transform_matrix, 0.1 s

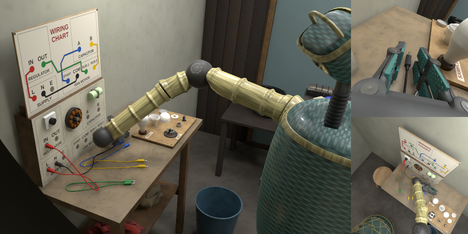R 932 -206 30, 24 -90 -37, -97 -26 0, 26. Camera 15 937 907, 43 -77 -48, -86 -51 5
matrix: 0.100 -0.965 0.242 0.932 -0.358 -0.262 -0.896 -0.206 0.928 0.003 -0.372 0.030; gripper: 0.026

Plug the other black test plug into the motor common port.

matrix: 0.107 -0.965 0.239 0.933 -0.353 -0.262 -0.898 -0.209 0.930 0.011 -0.368 0.027; gripper: 0.000
